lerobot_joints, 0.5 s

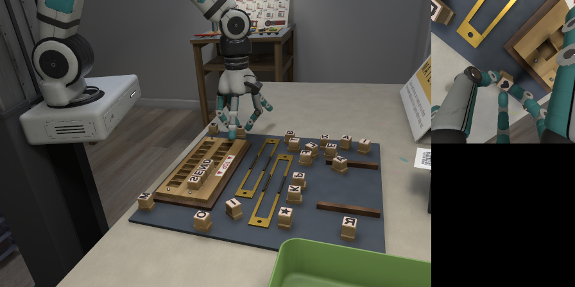R joints -4 17 124 -6 41 -146, 484 11 41, -1 -7 -100, -90 43 -2, 28, tips 0 -22 147, 112 -37 129, 13 17 146, -13 18 147, -113 -36 129. Torso joints 534. Base. Camera 523 -822 408, -12 89 -45, 99 8 -10
{"j1.pos": -3.7, "j2.pos": 16.5, "j3.pos": 123.8, "j4.pos": -6.0, "j5.pos": 40.5, "j6.pos": -145.9, "grip.pos": 17, "thumb_x.pos": 0.0, "thumb_y.pos": -22.1, "thumb_z.pos": 146.8, "index_x.pos": 112.3, "index_y.pos": -36.7, "index_z.pos": 129.4, "middle_x.pos": 12.7, "middle_y.pos": 17.4, "middle_z.pos": 146.3, "ring_x.pos": -12.6, "ring_y.pos": 17.8, "ring_z.pos": 146.7, "little_x.pos": -112.7, "little_y.pos": -36.2, "little_z.pos": 129.5, "t1.pos": 534.1, "forward.pos": 0.0, "left.pos": 0.0, "turn_left.pos": 0.0}

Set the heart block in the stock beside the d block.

{"j1.pos": -3.8, "j2.pos": 17.1, "j3.pos": 123.9, "j4.pos": -6.2, "j5.pos": 39.7, "j6.pos": -145.8, "grip.pos": 13, "thumb_x.pos": 0.0, "thumb_y.pos": -18.0, "thumb_z.pos": 145.8, "index_x.pos": 110.3, "index_y.pos": -35.7, "index_z.pos": 131.4, "middle_x.pos": 11.9, "middle_y.pos": 15.5, "middle_z.pos": 146.4, "ring_x.pos": -10.6, "ring_y.pos": 14.3, "ring_z.pos": 145.9, "little_x.pos": -111.7, "little_y.pos": -36.2, "little_z.pos": 130.5, "t1.pos": 534.1, "forward.pos": 0.0, "left.pos": 0.0, "turn_left.pos": 0.0}
